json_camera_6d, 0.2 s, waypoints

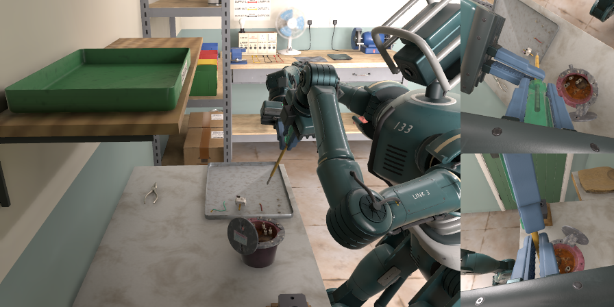R 140 -23 1053, 1 84 -54, -99 -8 -15, 8. L 146 -38 1020, -15 53 83, 25 83 -49, 23. Base. Camera 703, -1 -92 -39
{"right": {"position": [0.140, -0.023, 1.053], "rotation": [0.165, -0.536, -0.828, -0.986, -0.078, -0.146], "gripper": 0.008}, "left": {"position": [0.146, -0.038, 1.020], "rotation": [0.955, -0.135, 0.263, 0.253, 0.834, -0.490], "gripper": 0.023}, "base": [0.000, 0.000, 0.000]}

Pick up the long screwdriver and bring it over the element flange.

{"right": {"position": [0.140, -0.023, 1.053], "rotation": [0.165, -0.536, -0.828, -0.986, -0.078, -0.146], "gripper": 0.034}, "left": {"position": [0.146, -0.038, 1.020], "rotation": [0.955, -0.138, 0.264, 0.256, 0.833, -0.491], "gripper": 0.000}, "base": [0.000, 0.000, 0.000]}
